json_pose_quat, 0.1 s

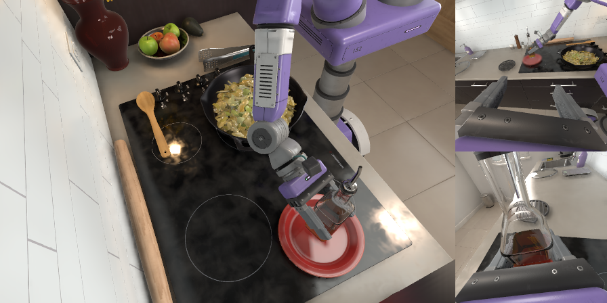R 562 -492 114, 87 23 -43, 27 -96 2, 61. L 435 78 322, 18 -91 -38, -94 -5 -33, 94. Camera 657 -731 670, -52 17 -84, 40 91 -7
{"right": {"position": [0.562, -0.492, 0.114], "rotation": [0.062, -0.836, -0.120, -0.531], "gripper": 0.061}, "left": {"position": [0.435, 0.078, 0.322], "rotation": [0.267, 0.536, -0.636, 0.487], "gripper": 0.094}}

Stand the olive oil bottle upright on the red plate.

{"right": {"position": [0.567, -0.489, 0.110], "rotation": [0.068, -0.836, -0.113, -0.532], "gripper": 0.051}, "left": {"position": [0.434, 0.079, 0.322], "rotation": [0.267, 0.536, -0.636, 0.488]}}
